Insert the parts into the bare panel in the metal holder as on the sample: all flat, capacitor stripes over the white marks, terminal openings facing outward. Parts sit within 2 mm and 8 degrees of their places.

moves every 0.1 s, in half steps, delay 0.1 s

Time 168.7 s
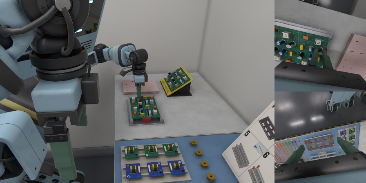C528 R477560311500600500491500600110e418541276 L505633485501600500492500600015e448589536

hold
hold
L500502500500500500515
L500502500500500500507
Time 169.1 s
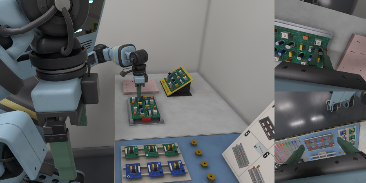C528 R477560311500600500491500600110e418541276 L505634485500600500492500600017e448589536

L500500500
hold
L500492500
L500480500e501484497
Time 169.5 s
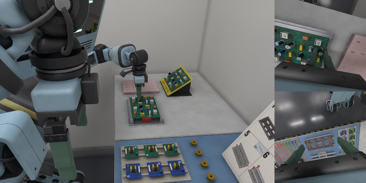C528 R477560311500600500491500600110e418541276 L505634485500600500492500600022e448589536

L500466500
L499452498
L501442491500500500538
L505432477
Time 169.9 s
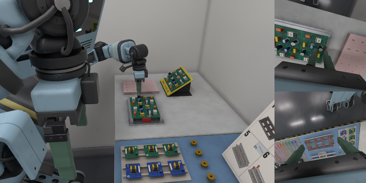C528 R477560311500600500491500600110e418541276 L505625485500600500492500600022e448586536

L512430460501500502540
L515432446501500502540
L517440439500500500540e546462455
L517446439500500500540e537456455
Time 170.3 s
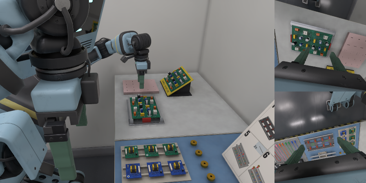C528 R477560311500600500491500600110e418541276 L507611475500600500492500600076e455580530

L514458449500500500527e525454462
L511472464e514462472
L506486481
L504496492
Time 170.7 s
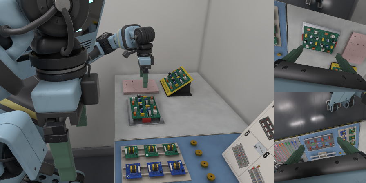C528 R477560310499600500491500600110e418541276 L510603466500600500492500600110e461570522

L501500497
hold
hold
hold
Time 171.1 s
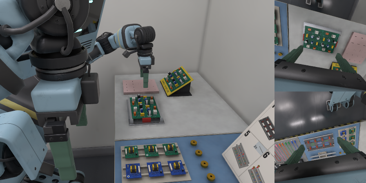C528 R477560311500600500491500600110e418541276 L510603465500600500492500600110e462570521

hold
hold
hold
hold
